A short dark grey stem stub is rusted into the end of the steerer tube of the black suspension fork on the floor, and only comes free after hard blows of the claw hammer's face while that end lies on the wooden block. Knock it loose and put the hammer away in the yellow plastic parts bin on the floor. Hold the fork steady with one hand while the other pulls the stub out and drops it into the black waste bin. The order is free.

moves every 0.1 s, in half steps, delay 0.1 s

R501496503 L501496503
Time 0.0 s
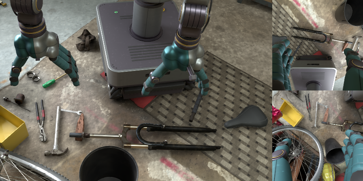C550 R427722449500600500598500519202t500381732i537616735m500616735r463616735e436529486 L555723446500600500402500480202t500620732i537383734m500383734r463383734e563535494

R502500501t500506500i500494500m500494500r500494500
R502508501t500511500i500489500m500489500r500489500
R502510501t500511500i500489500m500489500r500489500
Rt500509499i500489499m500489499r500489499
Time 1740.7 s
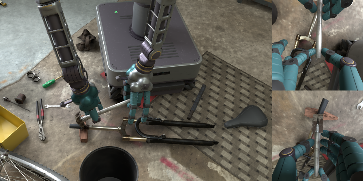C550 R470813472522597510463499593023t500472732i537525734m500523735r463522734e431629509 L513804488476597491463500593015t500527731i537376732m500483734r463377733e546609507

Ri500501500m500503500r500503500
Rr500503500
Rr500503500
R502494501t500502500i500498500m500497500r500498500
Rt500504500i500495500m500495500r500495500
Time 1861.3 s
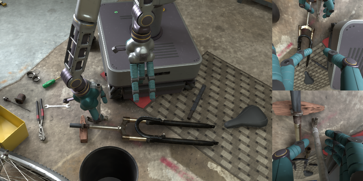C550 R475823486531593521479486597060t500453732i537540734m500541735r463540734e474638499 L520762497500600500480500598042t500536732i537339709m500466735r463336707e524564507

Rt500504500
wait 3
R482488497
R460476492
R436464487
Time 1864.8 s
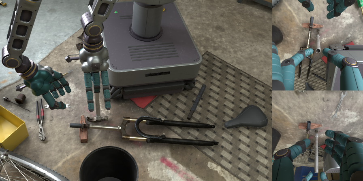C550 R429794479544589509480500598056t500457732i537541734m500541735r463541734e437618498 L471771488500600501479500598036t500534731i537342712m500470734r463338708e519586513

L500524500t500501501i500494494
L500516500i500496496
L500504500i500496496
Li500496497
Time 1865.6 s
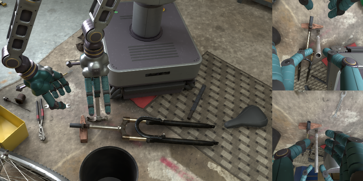C550 R429794479544589510480500598056t500457732i537541734m500541735r463541734e437618498 L471778488500600500480500598038t500534732i537342712m500468735r463336707e519594515

Li500495495
Lt500495500m500505500
Lt500495500m500505500
Lt500495500m500505500
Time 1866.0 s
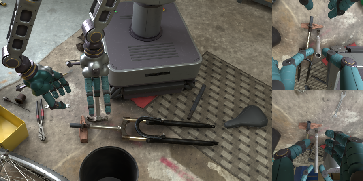C550 R429794479544589510480500598056t500457732i537541734m500541735r463541734e437618498 L471778488500600500480500598029t500530732i537336707m500473735r463336707e519594515

Lt500495500m500505500
Lt500495500m500505500
Lt500495500m500505500
Lt500497499i500501501m500505498r500501501
Lt500492496i500507506m500514494r500506505
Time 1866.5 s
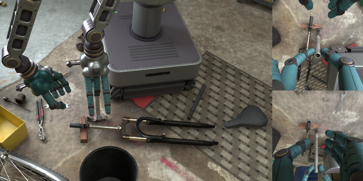C550 R429794479544589509480500598056t500457732i537541734m500541735r463541734e437618498 L471778488500600500480500598018t500524732i537336707m500478735r463336707e519594515

Lt500486493i500510508m500523489r500510508
Lt500483493i500510508m500526489r500510508
Lt500483493i500510508m500526489r500510508
Li500510507r500510507
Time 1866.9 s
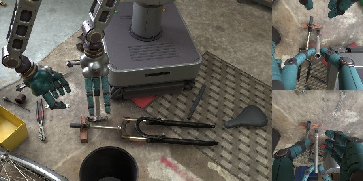C550 R429794479544589510480500598056t500457732i537541734m500541735r463541734e437618498 L471778488500600500480500598015t500523731i537346715m500480734r463346714e520594515

Lt500483493i500511507m500526488r500511507
Li500511507m500527488r500511507
Lt500482493i500511507r500511507
Lt500486495i500507504m500521492r500507504
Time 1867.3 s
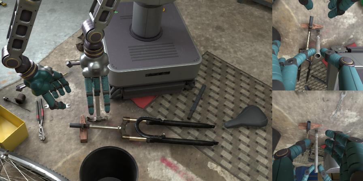C550 R429794479544589509480500598056t500457732i537541734m500541735r463541734e437618498 L471778488500600500480500598015t500523731i537359723m500480734r463359723e519594515

Lt500495499i500498499m500507498r500498499
Lt500501500i500493495m500499500r500493495
Lt500501500
Lt500502499m500499499
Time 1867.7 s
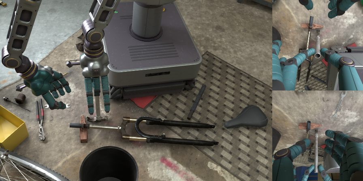C550 R429794479544589509480500598056t500457732i537541734m500541735r463541734e437618498 L471778488499600500480500598018t500524732i537359723m500478735r463358723e519594515

Lt500502499m500499499
Lt500504499m500497499
Lm500497500
Lt500502500
Li500497499r500497499
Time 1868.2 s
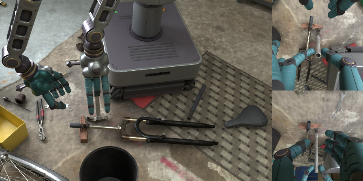C550 R429794479544589510480500598056t500457732i537541734m500541735r463541734e437618498 L471778488500600500480500598025t500529731i537356721m500475734r463356721e519594515

Lt500500501i500489493m500499501r500490494
L504496502t500501501i500485490m500498501r500485490
L506496500t500499501i500483487m500501501r500484488
Lt500496500i500489491m500505500
Lr500494495
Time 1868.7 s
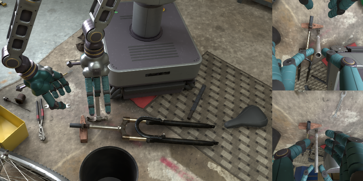C550 R429794479544589509480500598056t500457732i537541734m500541735r463541734e437618498 L471778488500600500480500598027t500529732i537341712m500474735r463342712e520593515

Lt500495500m500506500
Lt500501500m500505500
Lt500494498i500503503m500510496r500502502
Lt500487495i500510508m500520491r500507506
Lt500480492m500527487r500512510
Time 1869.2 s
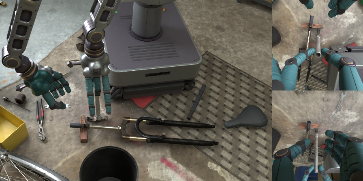C550 R429794479544589509480500598056t500457732i537541734m500541735r463541734e437618498 L472778488500600500480500598019t500527732i537336707m500480735r463336707e520593515

Li500510508r500511509
Lt500480492i500510507m500527488r500510508
Li500510507r500510507
Lt500481493i500511507r500511507
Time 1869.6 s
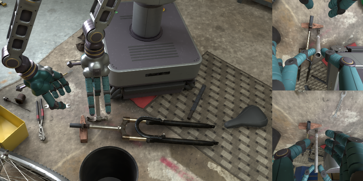C550 R429794479544589509480500598056t500457732i537541734m500541735r463541734e437618498 L472778488500600500479500598016t500525731i537349717m500481734r463348717e520593515

Li500511507r500510506
Li500511506r500510506
L507494503i500511506r500511506
L520492504499500502500i500511506r500510505
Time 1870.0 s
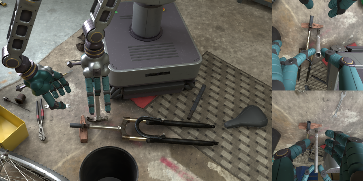C550 R429794479544589509480500598056t500457732i537541734m500541735r463541734e437618498 L472778488500600500480500598016t500525731i537362726m500481734r463360725e520593515

L536492506498500504500i500510505
L549490507500500506500r500506503
L562492512500500506500r500506503
L572494514500500506500
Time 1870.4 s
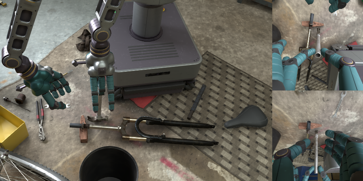C550 R429794479545589510480500598056t500457732i537541734m500541735r463541734e437619498 L477777489497600499480500598016t500525731i537374732m500481734r463370730e522589512

L575500518500500506500
L578504515500500506500
L578508515500500506500
L578514515500500506500
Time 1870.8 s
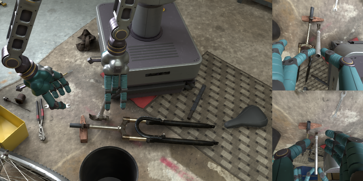C550 R429794479545589510480500598056t500457732i537541734m500541735r463541734e437619498 L492777491491600498480501598016t500525731i537375732m500481734r463375732e525583509

L576518516500500504500e532516485
L576522516500500504500
L574528515500500506500
L573532517500500506500
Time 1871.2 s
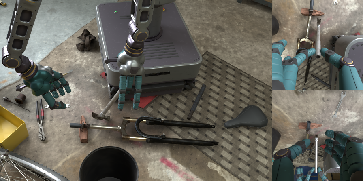C550 R429794479545589510480500598056t500457732i537541734m500541735r463541734e437619498 L507780494485599497480500598016t500525731i537375732m500481734r463375732e529584506

L569536515498500506500
L566540512498498506500
L564544513498498506500e551554493
L561546510498500506500e559558492
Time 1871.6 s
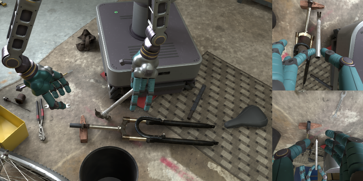C550 R429794479544589509480500598056t500457732i537541734m500541735r463541734e437619498 L521787497480598496480500598016t500525731i537375732m500481734r463375732e536591504

L557550513498500506500e557560497
L556552512498500506500e552564504
L547548511e543560507
L538542507499500502500e530550510
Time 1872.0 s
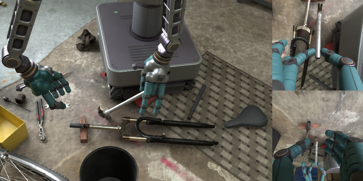C550 R429794479544589509480500598056t500457732i537541734m500541735r463541734e437619498 L533797499475597495480500598016t500525731i537375732m500481734r463375732e549601503

L527532507e517538511
L518524503e511528511
L510514502e503518508
Le496510505
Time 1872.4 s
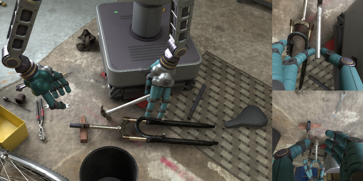C550 R429794479544589509480500598056t500457732i537541734m500541735r463541734e437619498 L540804500473596495480499598016t500524731i537375732m500481734r463375732e556609504

hold
L498498499
hold
R504496502t500502500i500498500m500497499r500497500
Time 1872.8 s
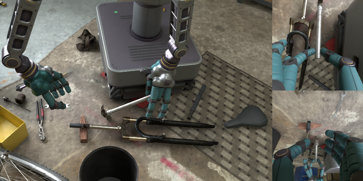C550 R429794479544589509480500598056t500457732i537541734m500541735r463541734e437619498 L541805500474596495480500598016t500524731i537375732m500481734r463375732e555610505

R524500504501500498500t500504500i500496500m500494499r500495500
R548504504503500499500t500504500m500495500
R577508508504498500500t500504500i500496500m500496500r500495500
R593510510506496502500t500499500i500501500m500501500r500501500
